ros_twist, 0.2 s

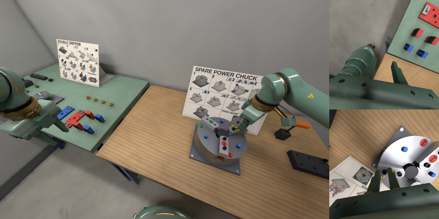R 432 -336 147, 0 -1 -100, -53 85 -1, 21. L 348 376 196, -1 0 -100, 99 -17 -1, 42. Base. Camera 153 1 538, 69 1 -72, 1 -100 0

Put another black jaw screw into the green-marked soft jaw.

right_twist: {linear: {x: -0.002, y: -0.002, z: 0.039}, angular: {x: 0.00, y: 0.00, z: 0.00}}
right_gripper: {position: 0.021}
left_twist: {linear: {x: 0.000, y: 0.000, z: 0.000}, angular: {x: 0.00, y: 0.00, z: 0.00}}
left_gripper: {position: 0.042}
cmd_vel: {linear: {x: 0.000, y: 0.000}, angular: {z: 0.00}}
